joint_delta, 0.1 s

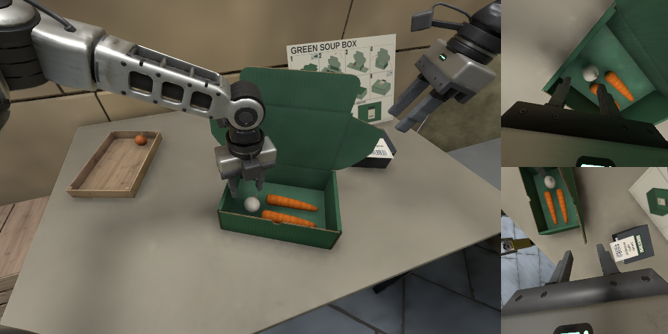R joints 110 42 -104 77 119 -82 -57, 523 -200 251, 1 31 -95, 100 -1 0, 45. L joints 103 25 -116 103 97 -68 103, 419 82 95, 0 0 -100, 49 -87 0, 49. Torso joints 425. Base. Head 11 46. Camera 119 15 479, 68 13 -72, 19 -98 0

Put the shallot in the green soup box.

R501499500500500500501500 L532583494543502484463500 B500500500 E500499
